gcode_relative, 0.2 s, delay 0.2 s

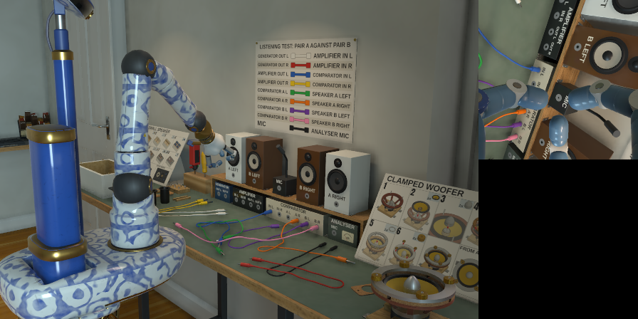R 540 188 270, 70 27 -66, 71 -16 69, 22, tips 0 -19 133, 16 10 133, -16 10 133. Base. Camera -591 -1249 642, 63 75 -20, 77 -64 0

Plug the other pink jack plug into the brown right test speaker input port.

G91 G1 X-35.1 Y23.8 Z-50.0 A-0.8 B10.1 C9.3 S22.0
